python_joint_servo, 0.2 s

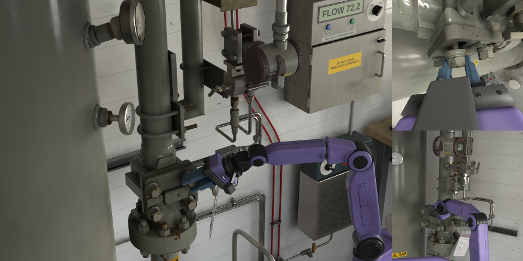R joints -53 39 5 88 -20 28 90, 582 198 1312, 87 5 -49, -43 -42 -80, 31. Camera 150 1709 2285, 23 -86 -46, -97 -25 -3
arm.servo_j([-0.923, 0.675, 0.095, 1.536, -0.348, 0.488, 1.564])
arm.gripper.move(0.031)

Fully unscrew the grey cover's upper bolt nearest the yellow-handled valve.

arm.servo_j([-0.925, 0.664, 0.139, 1.496, -0.372, 0.535, 1.562])
arm.gripper.move(0.022)
